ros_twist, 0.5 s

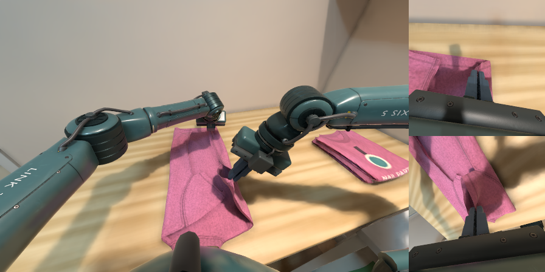R 333 -104 899, 8 42 -91, -33 -85 -42, 3. L 651 -84 825, 59 -7 -81, -11 -99 1, 3. Base. Camera 115 -8 1205, 78 -7 -63, -9 -100 0

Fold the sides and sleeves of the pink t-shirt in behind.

right_twist: {linear: {x: 0.006, y: 0.086, z: -0.022}, angular: {x: -0.14, y: 0.02, z: -0.06}}
right_gripper: {position: 0.005}
left_twist: {linear: {x: 0.003, y: 0.024, z: 0.009}, angular: {x: 0.00, y: 0.00, z: 0.00}}
left_gripper: {position: 0.006}
cmd_vel: {linear: {x: 0.000, y: 0.000}, angular: {z: 0.000}}
